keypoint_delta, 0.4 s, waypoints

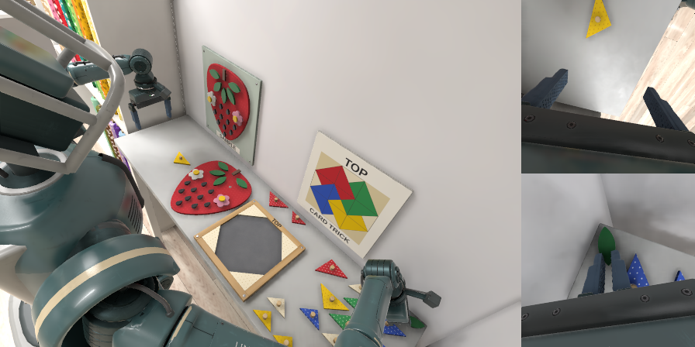R 445 715 234, 59 79 -15, -26 1 -97, 11. L -333 571 822, 0 100 0, -69 0 -72, 110. Base. Camera 742, 7 70 71, 100 -9 0

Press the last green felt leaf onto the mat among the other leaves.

R504498495503499507506499506 L500500500 B500500500
